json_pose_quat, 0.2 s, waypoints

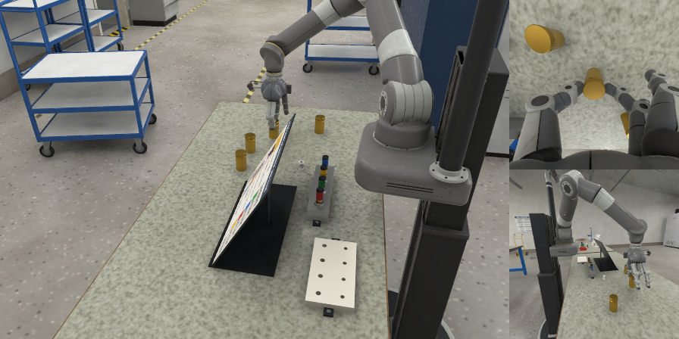R 517 -330 95, 0 0 -100, 6 -100 0, 34, tips 0 -30 176, 30 95 176, 0 27 178, -30 101 174. Base. Camera 113 1167 854, 26 -80 -54, -95 -30 -2
{"arm": {"position": [0.517, -0.330, 0.095], "rotation": [0.000, 1.000, 0.028, -0.001], "gripper": 0.034, "thumb": [0.000, -0.030, 0.176], "index": [0.030, 0.095, 0.176], "middle": [0.000, 0.027, 0.178], "ring": [-0.030, 0.101, 0.174]}, "base": [0.000, 0.000, 0.000]}

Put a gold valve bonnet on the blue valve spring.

{"arm": {"position": [0.517, -0.330, 0.099], "rotation": [0.000, 1.000, 0.020, -0.001], "gripper": 0.019, "thumb": [0.000, -0.016, 0.171], "index": [0.030, 0.095, 0.175], "middle": [0.000, 0.006, 0.170], "ring": [-0.030, 0.100, 0.174]}, "base": [0.001, 0.000, 0.001]}
